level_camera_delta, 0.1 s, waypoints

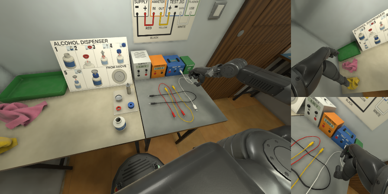R 316 424 464, -10 99 8, -38 -11 92, 18, tips 17 24 107, 17 71 108, 6 44 74, -10 41 66, -21 39 60. L -525 33 163, 0 100 0, 40 0 -92, 96, tips 15 12 123, 21 -106 124, 4 -106 125, -13 -107 122, -28 -104 102. Base. Head -24 48. Camera 513, 2 79 62, 100 -3 0

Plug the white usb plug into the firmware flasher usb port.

R510510420493417498501t500500500i500500500m500500499l500500500 L500500501500500500500 B500500500 E502499
